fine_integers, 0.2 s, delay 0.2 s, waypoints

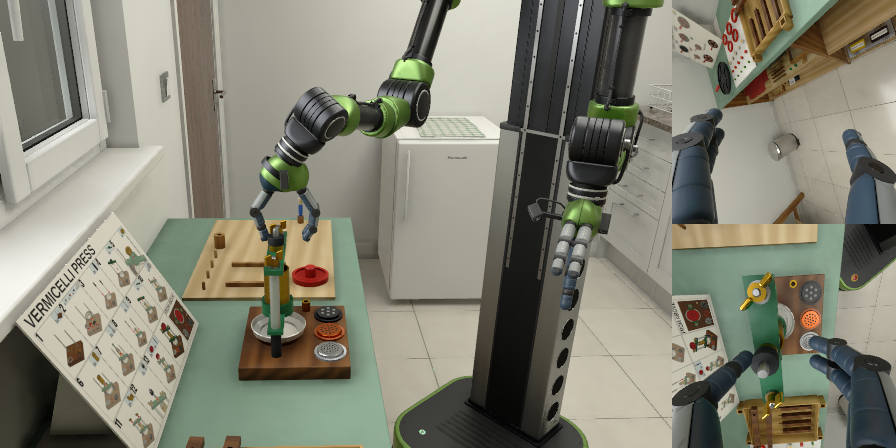R 661 -103 250, -2 2 -100, -79 61 3, 61, tips 0 -43 146, 12 35 147, -12 36 146. L 474 365 257, 67 24 -70, -66 -24 -71, 126, tips 0 75 145, 12 -74 147, -12 -74 147. Base. Camera 1292 732 683, -62 -69 -37, -74 67 1
66150,-10348,25018,13737,-28080,-379,6140,0,-4298,14591,1151,3536,14686,-1151,3567,14634,47430,36462,25739,-19864,13978,-5811,12610,0,7511,14547,1151,-7403,14656,-1152,-7393,14656,0,0,0

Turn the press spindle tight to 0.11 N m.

63787,-10277,24920,13724,-28054,-406,5124,0,-3213,14452,1151,3572,14691,-1151,3546,14629,47319,36508,25769,-19852,13969,-5819,12610,0,7511,14547,1151,-7407,14655,-1152,-7444,14680,8,2,-3
